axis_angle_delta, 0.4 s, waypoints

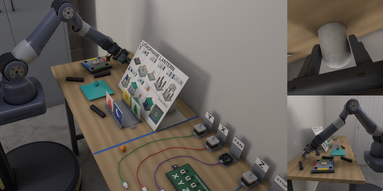R 734 61 33, 68 -22 -70, 31 95 0, 49. Base. Camera 71 -1211 850, 41 69 -59, 88 -48 5

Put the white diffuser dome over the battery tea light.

position: -0.1 0.0 0.0; rotation: -0.61 -0.79 -0.01 0.4; gripper: 3.8
base: 0.0 0.0 0.0
